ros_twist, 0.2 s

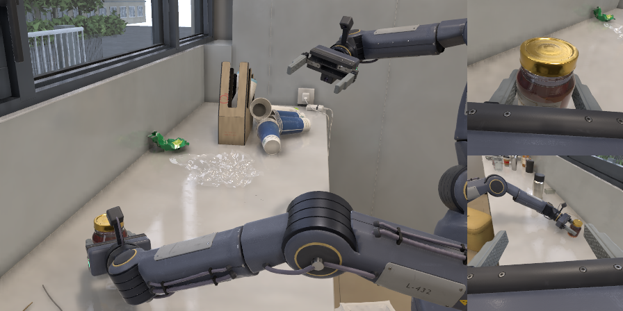R 410 -271 1166, 42 87 -25, 90 -36 26, 110. L 801 9 860, 58 -78 -21, -80 -60 0, 69. Camera 407 773 1331, 17 -93 -32, -98 -18 1

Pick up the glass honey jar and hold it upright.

right_twist: {linear: {x: 0.162, y: 0.155, z: -0.065}, angular: {x: -0.67, y: 0.55, z: -0.09}}
right_gripper: {position: 0.110}
left_twist: {linear: {x: -0.113, y: -0.071, z: 0.071}, angular: {x: -0.02, y: 0.00, z: -0.48}}
left_gripper: {position: 0.059}
